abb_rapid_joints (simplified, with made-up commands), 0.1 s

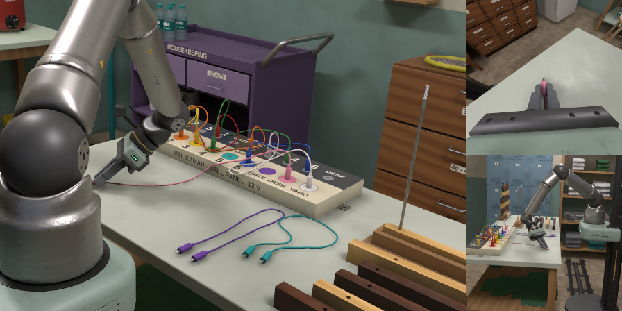R joints -39 55 -13 98 59 69 24, 379 357 21, -58 45 -68, 62 79 -1, 11. Torso joints 511. Camera -323 -643 573, 70 60 -37, 67 -74 6
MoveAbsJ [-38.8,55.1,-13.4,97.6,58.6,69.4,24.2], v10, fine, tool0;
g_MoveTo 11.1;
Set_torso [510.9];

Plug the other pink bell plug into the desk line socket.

MoveAbsJ [-40.8,50.8,-16.3,99.0,56.2,69.9,25.9], v200, fine, tool0;
g_MoveTo 0.5;
Set_torso [508.4];
